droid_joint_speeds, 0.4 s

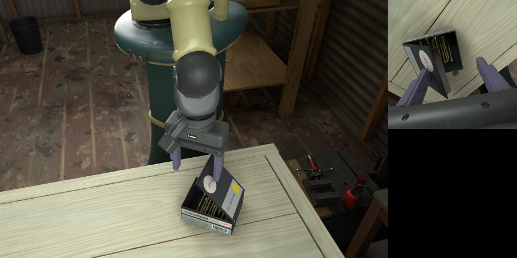R joints -44 46 0 96 1 38 33, 441 362 997, -1 0 -100, 17 -99 0, 76. Torso joints 789. Camera 873 610 1520, -66 -39 -64, -51 86 0

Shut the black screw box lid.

[0.10, 0.17, 0.01, 0.13, -0.01, -0.30, -0.09, 0.31, 0.000]
